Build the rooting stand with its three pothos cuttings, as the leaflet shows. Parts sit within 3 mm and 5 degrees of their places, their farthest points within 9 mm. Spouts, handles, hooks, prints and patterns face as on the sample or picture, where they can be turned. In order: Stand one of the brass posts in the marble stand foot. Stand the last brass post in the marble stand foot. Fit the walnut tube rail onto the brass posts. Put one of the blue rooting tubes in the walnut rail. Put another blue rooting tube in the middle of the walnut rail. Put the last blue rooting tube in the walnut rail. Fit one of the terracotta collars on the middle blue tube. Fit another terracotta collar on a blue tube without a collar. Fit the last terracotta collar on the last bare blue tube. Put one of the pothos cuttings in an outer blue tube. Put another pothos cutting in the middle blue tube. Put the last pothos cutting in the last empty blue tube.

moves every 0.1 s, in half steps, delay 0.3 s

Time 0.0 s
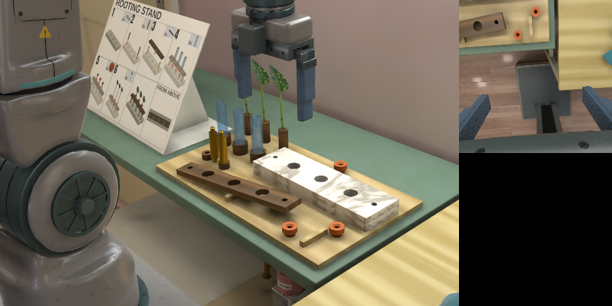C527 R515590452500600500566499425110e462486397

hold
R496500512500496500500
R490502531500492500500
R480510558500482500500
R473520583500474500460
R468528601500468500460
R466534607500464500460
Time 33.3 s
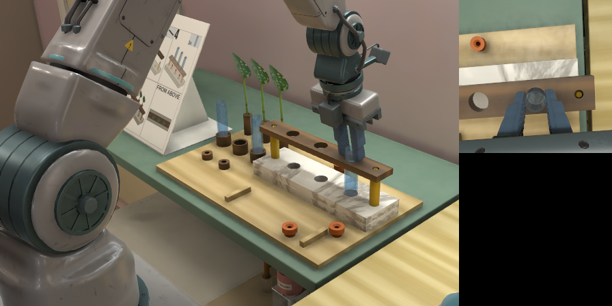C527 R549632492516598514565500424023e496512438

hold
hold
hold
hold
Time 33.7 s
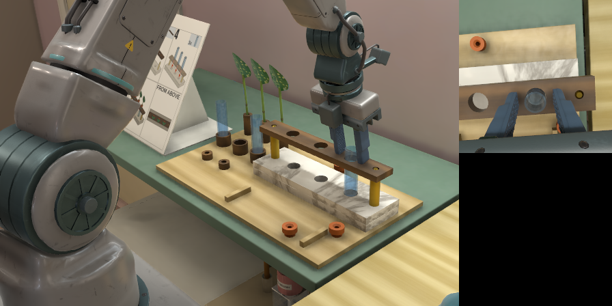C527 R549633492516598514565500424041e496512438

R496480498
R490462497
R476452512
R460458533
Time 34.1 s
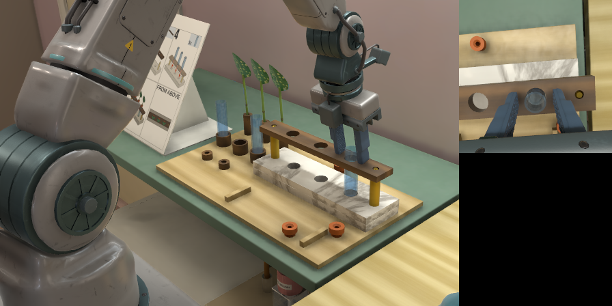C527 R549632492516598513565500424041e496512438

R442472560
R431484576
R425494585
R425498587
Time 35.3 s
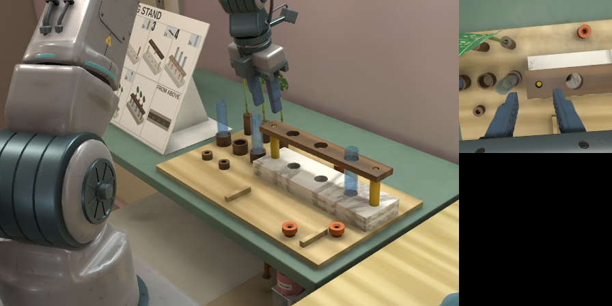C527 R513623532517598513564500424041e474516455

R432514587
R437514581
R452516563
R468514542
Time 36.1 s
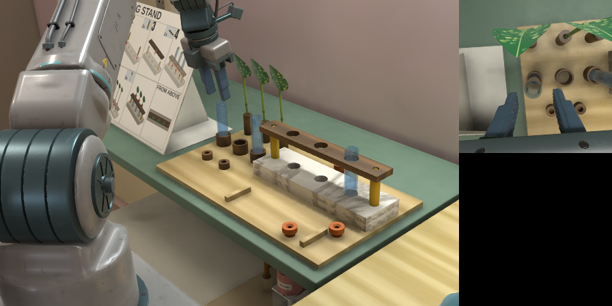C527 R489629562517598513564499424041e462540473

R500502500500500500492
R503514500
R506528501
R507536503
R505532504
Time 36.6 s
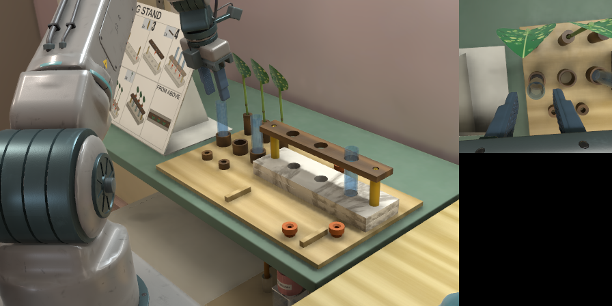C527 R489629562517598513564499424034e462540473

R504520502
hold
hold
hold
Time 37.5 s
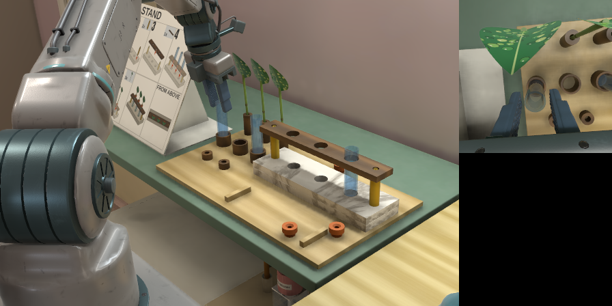C527 R490636563517598513565499424033e463545475

R500500500500500500493
hold
R502500499500500500493
hold
hold
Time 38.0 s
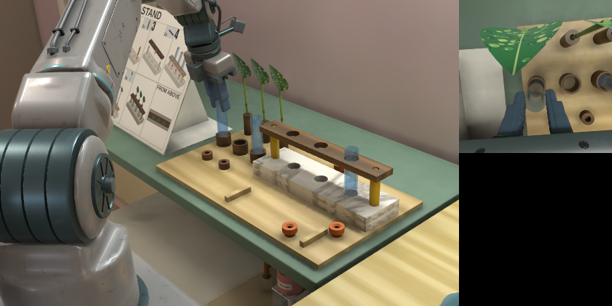C527 R490636563517598513565499424023e463545475

hold
R500480500
R500460500
R502432496
R508416490
R522408475
R534412459
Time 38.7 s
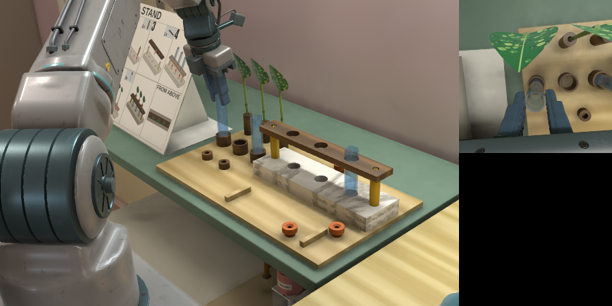C527 R490631563517598513564499424023e463543474

R549426441
R555442429
R564458421
R567468418
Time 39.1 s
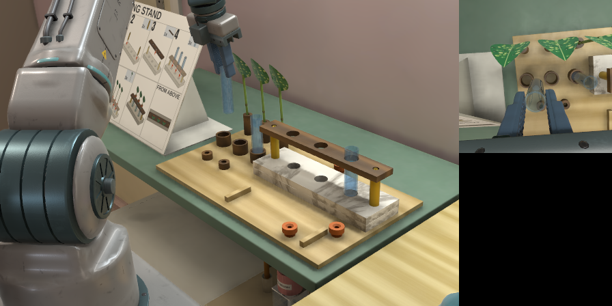C527 R495613557517598513564499424023e464531468

R569478417
R569484417
R569490417
R570494416
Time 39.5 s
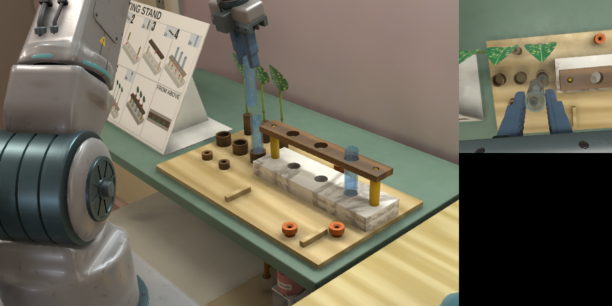C527 R510605539517598513564499423023e470515454

R571500416
R569504417
R565514422
R560522429
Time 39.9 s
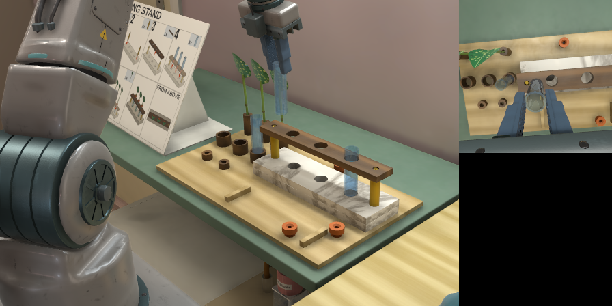C527 R524604521517598513564499423023e476507444

R544526447
R525526470
R509516489
R502508496
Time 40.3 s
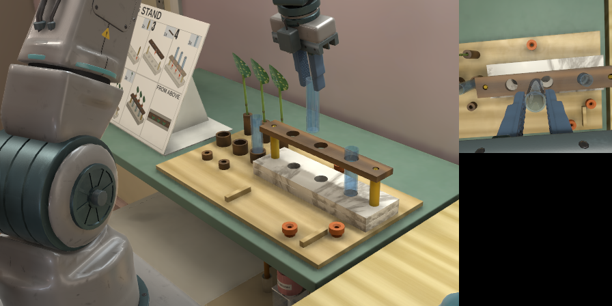C527 R536607508516598513564499423023e480505439

hold
hold
R500506500
R498514501
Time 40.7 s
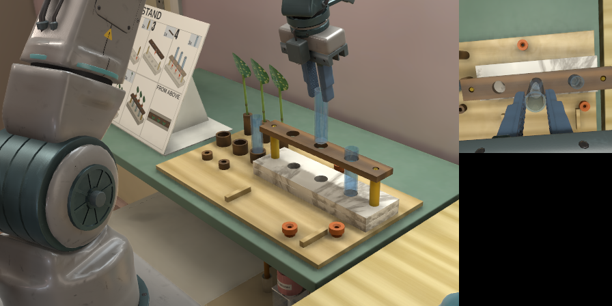C527 R538610505516598513564499423023e483505438

R498524501
R500532500
R500548500
R500560500
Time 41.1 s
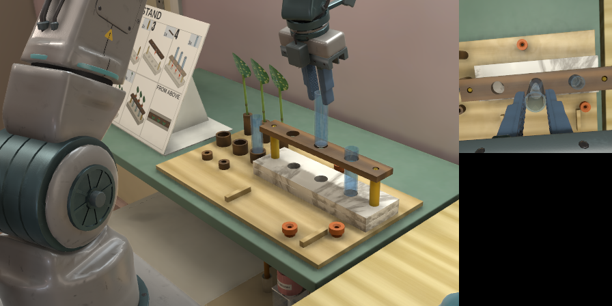C527 R537612506517598513564499423023e483506438

R500564500
R502558499
R500544497
R500530500
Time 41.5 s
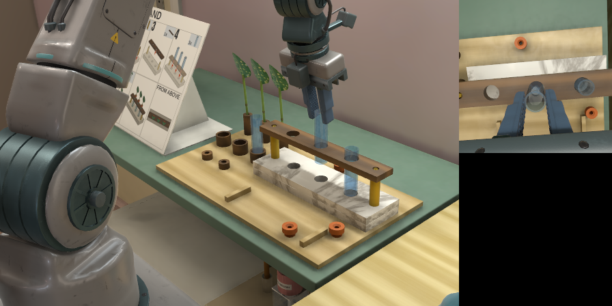C527 R537622506516598512564499423023e485509442

R500520500
R500516500
R500510500
hold
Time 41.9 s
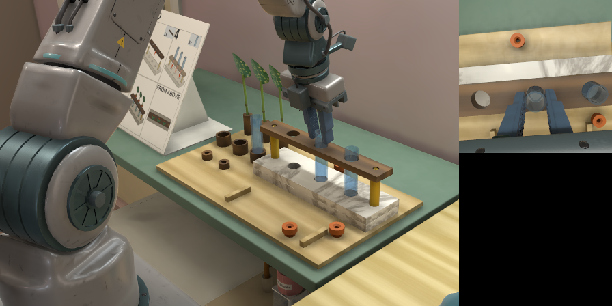C527 R538631506516598513564499424023e487513446

R500500500
hold
R500500500500500500518
hold
hold
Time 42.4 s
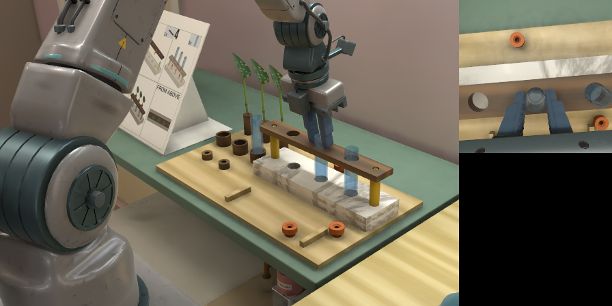C527 R537632506516598513564499424023e488515447

hold
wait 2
R498480497
R490460497
R475448510
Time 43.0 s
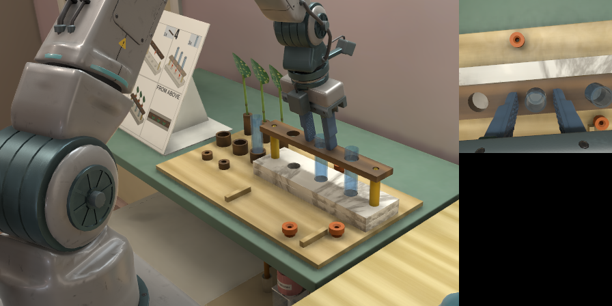C527 R537632506516598513564499424041e488515447

R460456530
R443472558
R432490577500500500490
R426504589
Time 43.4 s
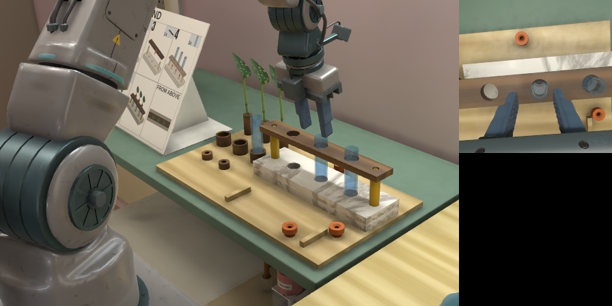C527 R534625507517598513564499423041e485511444

R425512592
R430520588
R436524582
R452524563
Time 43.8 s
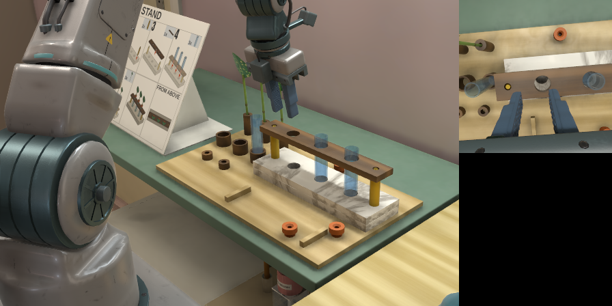C527 R521623523517598513564499423031e477513450

R469520544
R487512519
hold
R500500500
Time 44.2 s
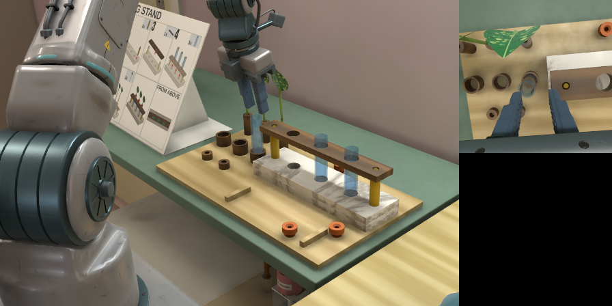C527 R509628538517598513564499423031e471522460

hold
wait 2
R501514502
R505530504
R505538504
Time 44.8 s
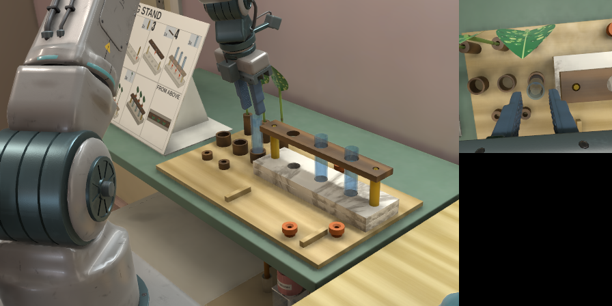C527 R508629540517598513564499424031e470524462

R505532504
R504520502
hold
R500500500
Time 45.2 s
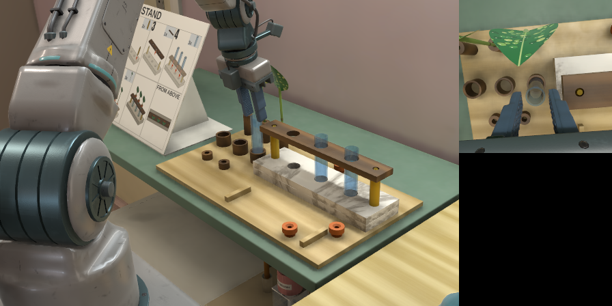C527 R508634540517598513564499423031e471527464

hold
hold
hold
R500500500500500500493
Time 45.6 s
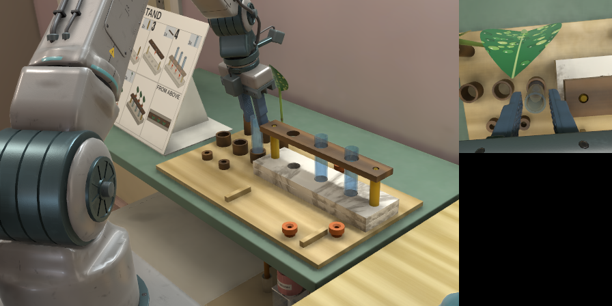C527 R509636540517598513564499424031e472529465

hold
R500500500500500500493
hold
R502500499500500500493
hold
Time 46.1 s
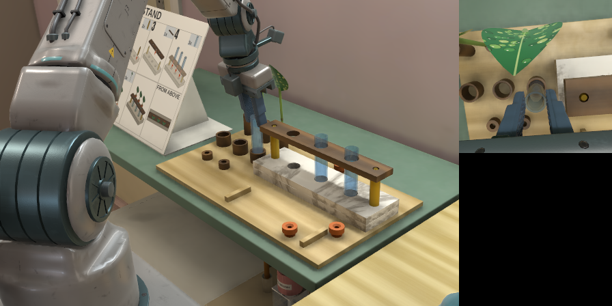C527 R509636540517598513564499424024e472529465

hold
hold
R500482500
R500460500
R499432498
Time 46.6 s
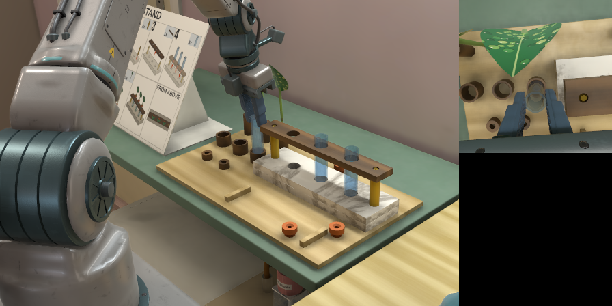C527 R509636540517598513564499424023e472528465

R500414497
R504402495
R509396489
R520400476
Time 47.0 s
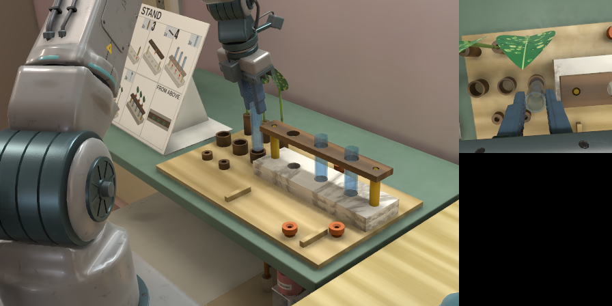C527 R509627540517598513564499424023e471525463

R531412464
R545444449
R554476438
R556512434
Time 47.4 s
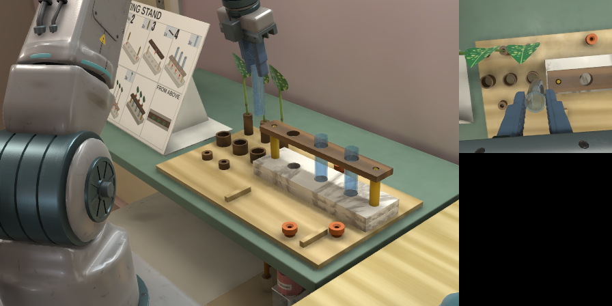C527 R511606537517598513564499424023e470516455

R551536440
R535544456
R522536472
R509520489
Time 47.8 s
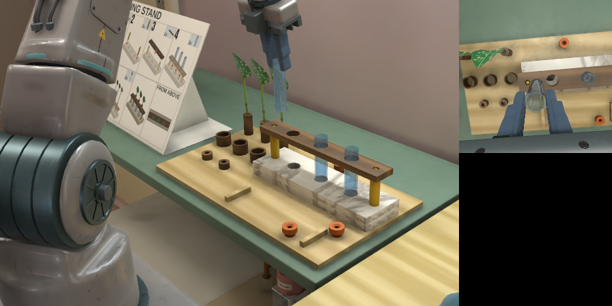C527 R522603525517598513564499423023e474509446

hold
R500500500
hold
hold
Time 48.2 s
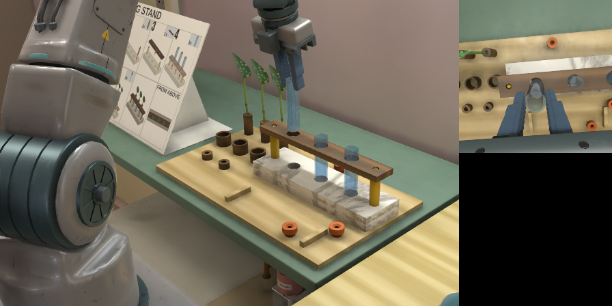C527 R526609520517598513564499423023e477509445

hold
R498508501
R498516501
R500524500
R500530500
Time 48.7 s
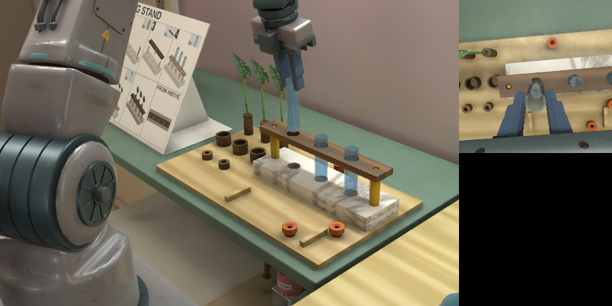C527 R526609520517598513564499423023e477509445

R500546500
R500560500
R502566499
R500560497
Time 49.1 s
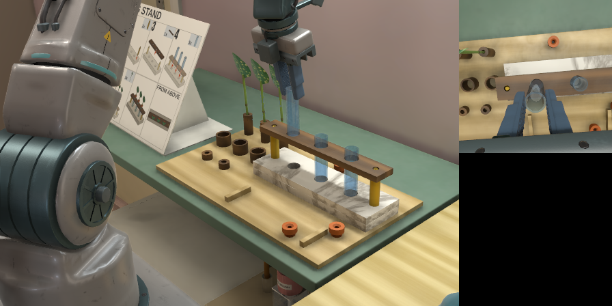C527 R526616520517598513564499423023e478511448

R500544497
R500530500
R500522500
R500518500
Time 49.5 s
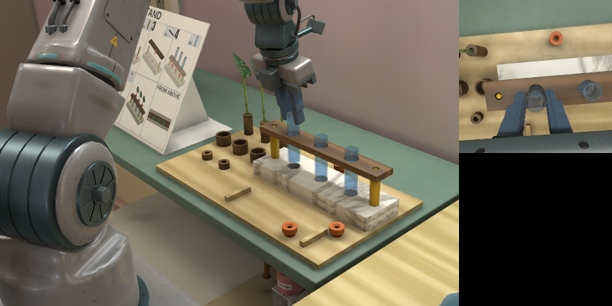C527 R526628520517598513564499423023e480515452

R500510500
hold
hold
R500502500500500500518
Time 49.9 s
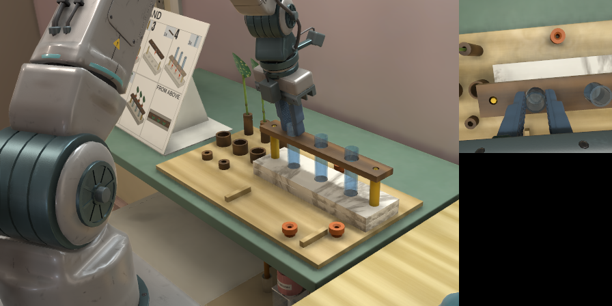C527 R526632520517598513564499423023e481518454

hold
hold
hold
hold
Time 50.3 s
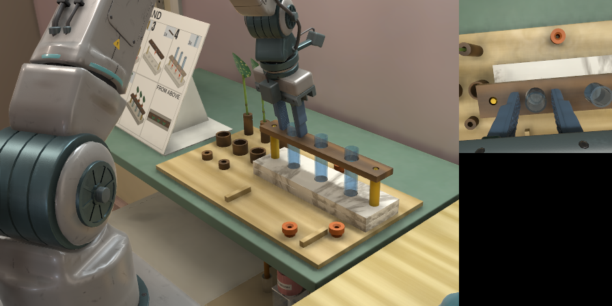C527 R526633520517598513564499423041e481518454

hold
R498478497
R497458492
R508448490500500503500
R526458489495500506500
R557488501491500509500
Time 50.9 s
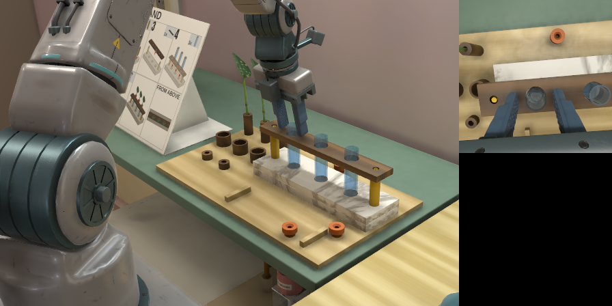C527 R526630520517598513564499423041e480518453

R576522515491500511503
R583554524491500511500
R577572526491500511500
R559588522491500511500
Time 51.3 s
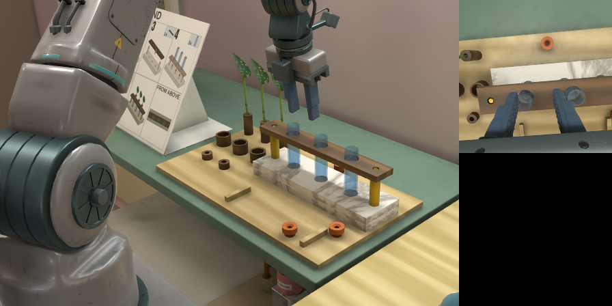C527 R533624518513599509564499424041e483516450

R542594517491500511500
R524578510493500507500
R508554504
R501526502498500501500
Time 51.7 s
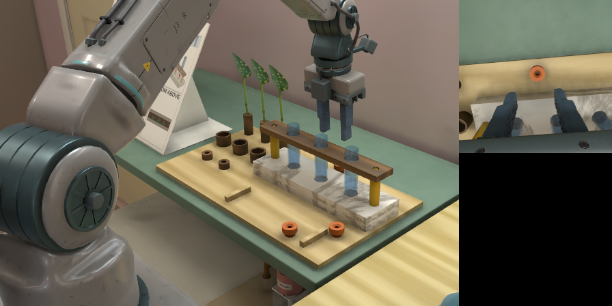C527 R547640523504600502564499424044e498535458

hold
hold
hold
hold
